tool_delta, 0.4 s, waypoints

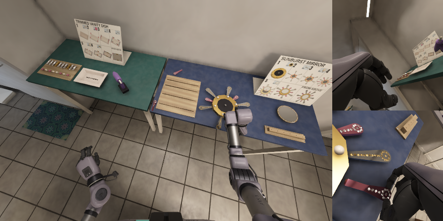R 471 784 197, -29 95 -7, 93 26 -25, 10, tips 15 30 109, 23 65 110, 5 45 63, -12 43 56, -28 41 51. L -400 643 42, -44 64 63, 37 77 -53, 34, tips 15 -22 125, 23 -72 125, 5 -72 125, -11 -40 66, -27 -38 59. Base. Head 0 66. Camera 786, 0 91 41, 100 0 0

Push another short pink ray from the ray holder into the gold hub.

R505498500500501499490t504520488i499485493m500500500r500500500l500500500 L500500500500500500501t500501500i500500500r500500500l500500499 B500500500
